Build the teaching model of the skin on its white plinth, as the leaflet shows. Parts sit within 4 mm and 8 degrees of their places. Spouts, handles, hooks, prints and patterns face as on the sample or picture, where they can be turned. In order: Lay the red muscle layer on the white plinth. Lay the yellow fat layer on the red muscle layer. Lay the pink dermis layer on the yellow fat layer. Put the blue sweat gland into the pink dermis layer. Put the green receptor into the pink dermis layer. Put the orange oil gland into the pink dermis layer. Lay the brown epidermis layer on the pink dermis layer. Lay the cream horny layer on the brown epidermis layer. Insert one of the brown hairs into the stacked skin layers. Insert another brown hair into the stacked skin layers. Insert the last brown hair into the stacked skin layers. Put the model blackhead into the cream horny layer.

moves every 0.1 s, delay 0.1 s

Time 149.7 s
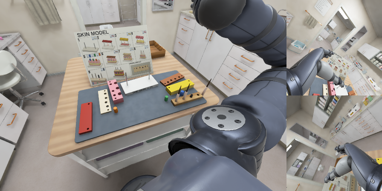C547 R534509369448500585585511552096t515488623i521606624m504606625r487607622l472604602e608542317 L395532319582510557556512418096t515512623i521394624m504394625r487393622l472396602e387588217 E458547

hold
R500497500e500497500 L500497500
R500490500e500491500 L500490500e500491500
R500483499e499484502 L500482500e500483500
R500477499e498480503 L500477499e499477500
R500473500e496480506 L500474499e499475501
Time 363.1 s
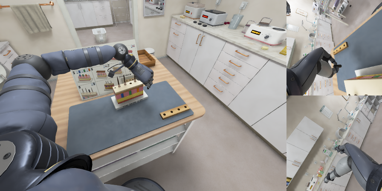C547 R644509254558500581581511442096t515488623i521606624m504606625r487607622l472604602e625542165 L505601365533588533430500571001t515465624i516444626m507455563r490458556l478459551e409553326 E525547

L457482518500499500500e482498487
L459486517e486496489
L468496513e491498493
L483509507
L494513503
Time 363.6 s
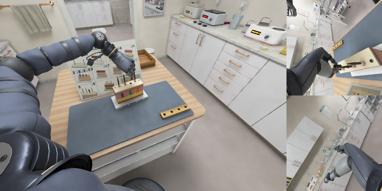C547 R644509254558500581581511442096t515488623i521606624m504606625r487607622l472604602e625542166 L484592373534588534429500571001t515465624i516444626m507455563r490458556l478459551e400551319 E525547

hold
hold
hold
hold
hold
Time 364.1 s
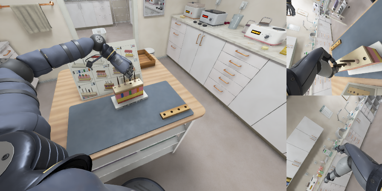C547 R644509254558500581581511442096t515488623i521606624m504606625r487607622l472604602e625542166 L481596374533588534429500570001t515465624i516444626m507455563r490458556l478459551e400552319 E525547

L501501500
L501504499
L501505498
L501505499501500499500
L501506499
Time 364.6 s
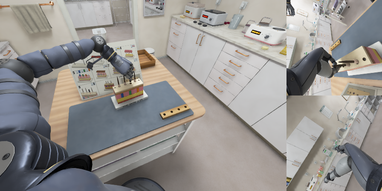C547 R644509254558500581581511442096t515488623i521606624m504606625r487607622l472604602e625542166 L482597374533588534429500571001t515465624i516444626m507455563r490458556l478459551e400552319 E525547

L500505499
L500504500
L500503500
L500503500
L500502500
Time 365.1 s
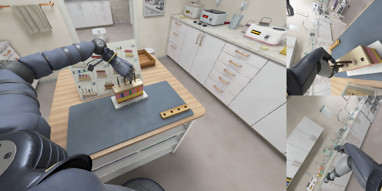C547 R644509254558500581581511442096t515488623i521606624m504606625r487607622l472604602e625542166 L482600374534588534429500571001t515465624i516444626m507455563r490458556l478459551e399553318 E525547

L500502500
L500504500
L500505500
L500506500
L500506500
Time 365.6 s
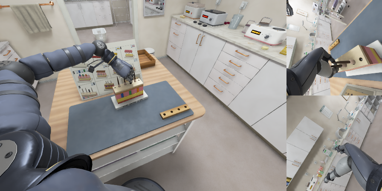C547 R644509254558500581581511442096t515488623i521606624m504606625r487607622l472604602e625542166 L482602374534588534429500571001t515465624i516444626m507455563r490458556l478459551e399554318 E525547

L500505500
L500504500
L500503500
hold
hold
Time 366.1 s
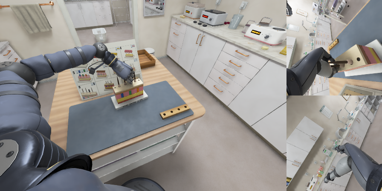C547 R644509254558500581581511442096t515488623i521606624m504606625r487607622l472604602e625542166 L482604374534588534429500571001t515465624i516444626m507455563r490458556l478459551e399555319 E525547

Lt501492498i501508497
Lt500498499i500502499
Lt500501500i500499500
Lt500502500i500498500
Lt500503500i499496500
Lt500504500i499494500m500500501
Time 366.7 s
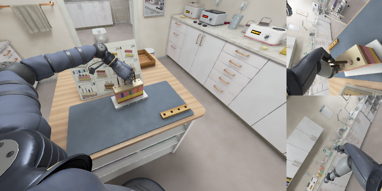C547 R644509254558500581581511442096t515488623i521606624m504606625r487607622l472604602e625542166 L482604374534588534429500571003t515468624i516443625m507455563r490458556l478459551e399555319 E525547

Lt500505500i499492500m500499504r500502503l501502503
Lt500502500i499492500m500501506r500502506l500502505
Lt500499500i499493500m499502508r500501505l500501504
Lt500499500m499501504r500500503l500500502
Lt500499500i500499500m500500502r500500502l501500502
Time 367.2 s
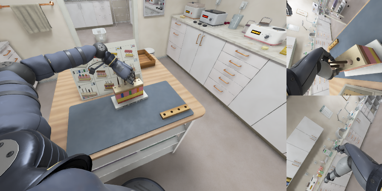C547 R644509254558500581581511442096t515488623i521606624m504606625r487607622l472604602e625542166 L482604374534588534429500571012t515472624i515434625m507456569r490460561l478461555e399555319 E525547

Lt501496499i501504499m500500503r500500504l501501504
Lt501491498i502509498m500501501r500500502l501500502
Lt501490498i502510498m500500497r500499498l500499498
Lt501492498i501508498m500500497r500500497l501500497
Lm500500497r500500497l501499497
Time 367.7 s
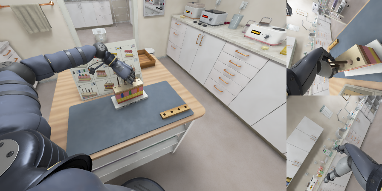C547 R644509254558500581581511442096t515488623i521606624m504606625r487607622l472604602e625542166 L482604374534588534429500571001t516464623i517440624m506456570r490459563l478460557e399555319 E525547

L500498499t500499500i500501500r500500499
L499492498t499500500i500499500m500500501r500500501l500500501
L498483498t500501500
L497473497t500502500i500497500
L496465496t500504500i500496500
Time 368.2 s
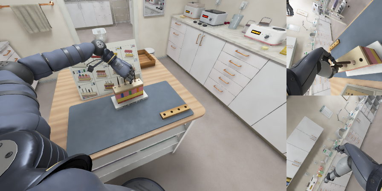C547 R644509254558500581581511442096t515488623i521606624m504606625r487607622l472604602e625542166 L481599373534588534429500571002t515465623i517440624m506456570r490459562l479461556e399554318 E525547

L495458495t500506500i500495500e496488496
L492456493t500516501i499485501m500500502r500500502l500500502e496487496
L483464484t500516501e486492486
L474476474t500513501i499489501m500500504r500500502
L470484471t499507501i499495501r500500502l501500501
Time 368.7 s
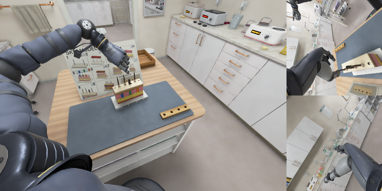C547 R644510254558500581581511442096t515488623i521606624m504606625r487607622l472604602e624541165 L475579367534588535429500571025t515480624i516425625m506456572r490459564l478461558e395549314 E525547

L471488473l501500501
L478492479t500502500
L487495487i500499500l500500501
L494498494
hold
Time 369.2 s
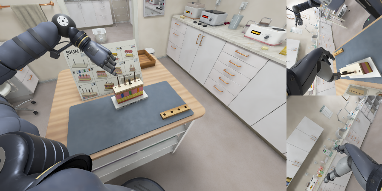C547 R644510254558500581581511442096t515488623i521606624m504606625r487607622l472604602e625542166 L464574356534587535429500570032t515486624i515421626m506456574r490459566l479461559e385550302 E525547

hold
hold
hold
hold
L501500501t500499500i500501500
L503502507500503500500t500491500i500509500
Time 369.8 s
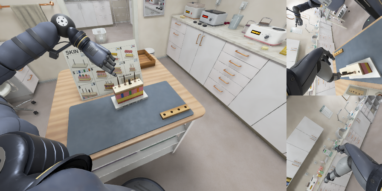C547 R644510254558500581581511442096t515488623i521606624m504606625r487607622l472604602e625542165 L463574356534588534429500571032t515486624i515421625m506456574r490459566l479461560e384551301 E525547

L505504514500506500500t500497500i500503500
L509507523500509500500t501493499i501507499m500500498r500500499l500500498
L512510529500513500500t500497500i500505500m500500501r500501500l501500500
L514513530500515500500i500505500m500500501e532495534
L515513528500516500500t500498500i500503500r500500501l500500501e535495533
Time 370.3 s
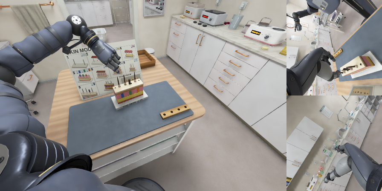C547 R644510254558500581581511442096t515488623i521606624m504606625r487607622l472604602e625542165 L467577365539587529440500580021t515479624i516428625m506456573r490460565l479461559e392550311 E525547

L513512522500517501500t500497500i500502500e535497529
L512513516500517501500t500499500i500502500
L511513510500517500500t500495499i500506499m500500498r500500499l500500499
L510513504500516500500t499500500i500501500m499500500r500500499l501500500
L509512499500515501500t500495499i500504499m500500499l501500499
